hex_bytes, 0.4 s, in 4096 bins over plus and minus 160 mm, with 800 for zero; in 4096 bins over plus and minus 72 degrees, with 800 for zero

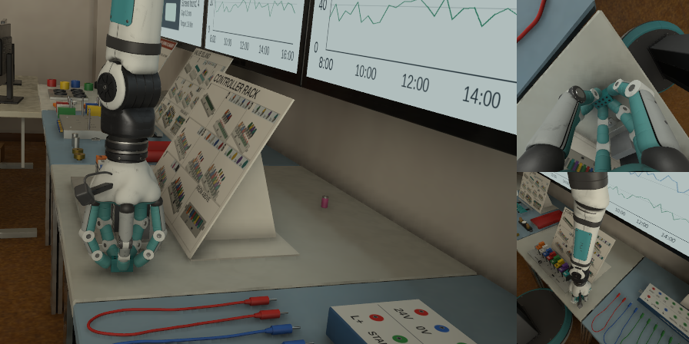R -169 357 865, 0 100 0, -26 0 97, 16, tips 0 -16 148, 24 -8 147, 9 13 148, -9 13 148, -23 -7 147. Base. Camera 1160, 2 24 97, 100 -9 0

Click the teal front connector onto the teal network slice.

8057FA7D6800800800FFF8008D974B67988570E7266C46F38DA6C36E995F87B721800800800
